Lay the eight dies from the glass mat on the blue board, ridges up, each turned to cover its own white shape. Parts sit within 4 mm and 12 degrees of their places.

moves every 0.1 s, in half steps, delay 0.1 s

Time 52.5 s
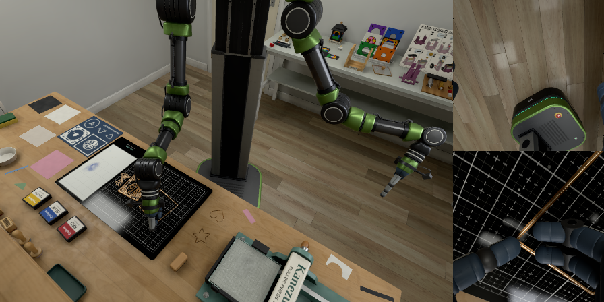C544 R443717378500600499492501600011t500485629i512512631m488512631e454654481 L681697416501600499425500434126t500575645i512426647m488426647e617640466

hold
R500504504t500507497
R500494504
R500480504
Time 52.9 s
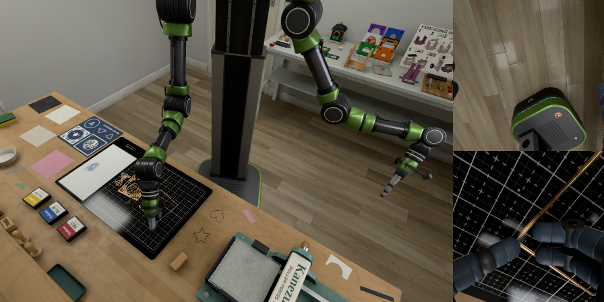C544 R443717378500600500492500600011t500485628i512512630m488512630e454654481 L681697415501600499425500434126t500575645i512426647m488426647e617640466

R499464503
R499454503
R499464503
hold
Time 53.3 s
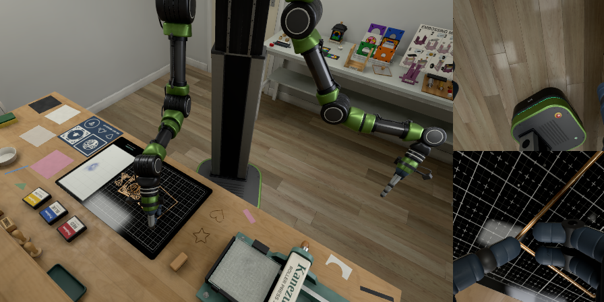C544 R443711378500600500492500600011t500485629i512512630m488512630e454655481 L681697416501600499425500434126t500575645i512426647m488426647e617640466

hold
hold
hold
hold
R483484512488500503500
